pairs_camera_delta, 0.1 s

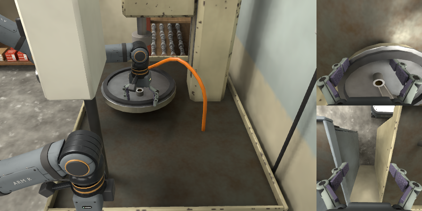R -138 268 607, 0 80 60, -1 -60 80, 106. L -69 -10 1083, 0 80 60, -97 -15 20, 106. Camera 723, 0 -80 -60

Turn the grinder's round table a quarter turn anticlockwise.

R: position x=+0 y=+0 z=+0 rotation rx=+0.0 ry=+0.1 rz=+0.0 grip=+1 | L: position x=+0 y=-5 z=-8 rotation rx=-0.1 ry=+3.7 rz=+2.9
